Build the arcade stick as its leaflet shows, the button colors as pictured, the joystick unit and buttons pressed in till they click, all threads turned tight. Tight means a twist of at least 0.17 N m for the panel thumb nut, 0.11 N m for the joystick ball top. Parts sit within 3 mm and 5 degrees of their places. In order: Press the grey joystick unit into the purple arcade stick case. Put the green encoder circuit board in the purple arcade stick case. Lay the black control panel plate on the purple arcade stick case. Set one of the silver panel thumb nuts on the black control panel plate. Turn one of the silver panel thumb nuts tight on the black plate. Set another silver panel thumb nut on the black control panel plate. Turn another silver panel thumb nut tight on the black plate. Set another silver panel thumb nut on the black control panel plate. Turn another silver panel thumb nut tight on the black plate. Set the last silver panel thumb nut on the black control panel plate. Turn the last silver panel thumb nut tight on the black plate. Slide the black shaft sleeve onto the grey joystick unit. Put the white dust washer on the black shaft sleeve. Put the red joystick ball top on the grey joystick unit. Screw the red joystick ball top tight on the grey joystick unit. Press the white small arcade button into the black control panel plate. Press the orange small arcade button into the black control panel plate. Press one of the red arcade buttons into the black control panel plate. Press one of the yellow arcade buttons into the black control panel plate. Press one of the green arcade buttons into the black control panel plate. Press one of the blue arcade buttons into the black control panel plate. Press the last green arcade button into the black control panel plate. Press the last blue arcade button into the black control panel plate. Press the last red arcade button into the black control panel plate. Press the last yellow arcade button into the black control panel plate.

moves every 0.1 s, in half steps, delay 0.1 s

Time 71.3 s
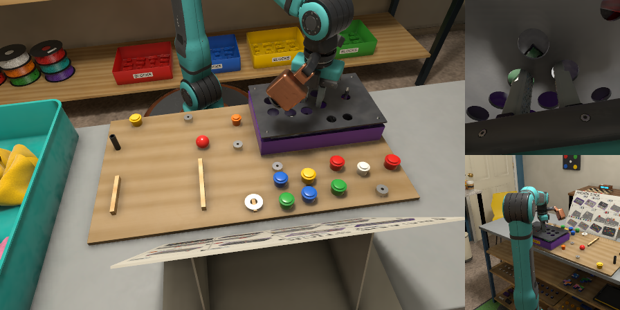C548 R539633407500600500588500453026

R500500497
R500506497
R500512497
R500518497
R500518497
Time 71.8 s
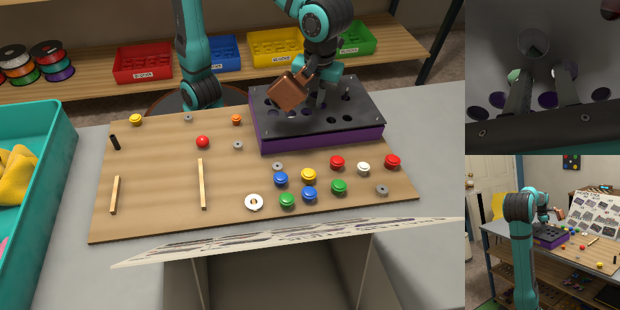C548 R540635407500600500588500453026

hold
R499506499
hold
hold
hold
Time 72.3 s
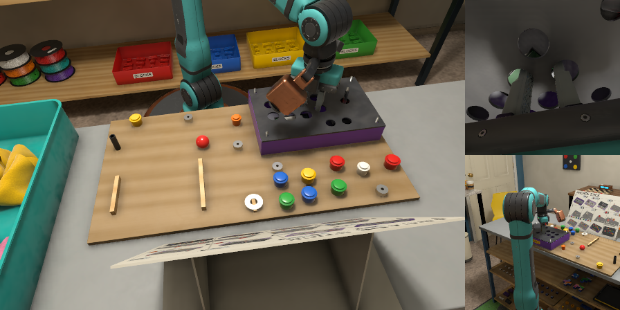C548 R540637407500600500588500453026

R498504496500500500514
hold
hold
hold
hold
